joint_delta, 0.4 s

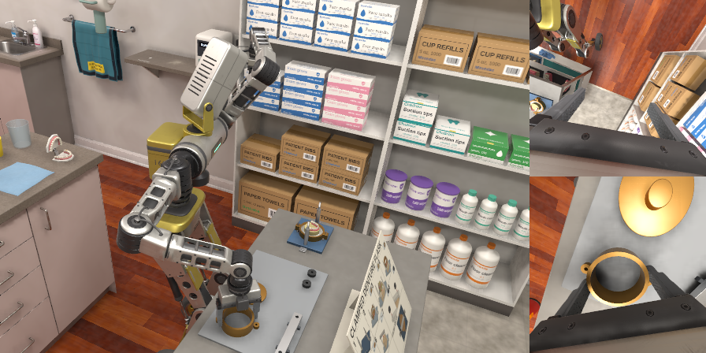R joints 93 92 -106 104 -93 77 -109, 336 -480 35, 0 0 -100, 86 52 0, 95. L joints 141 -8 67 104 32 98 67, 131 465 402, 0 0 -100, 0 100 0, 110. Torso joints 422. Base. Camera 540 -1333 1052, -16 84 -52, 97 22 7

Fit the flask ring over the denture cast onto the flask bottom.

R523512542517512564502489 L501502500499500499499500 B500500500
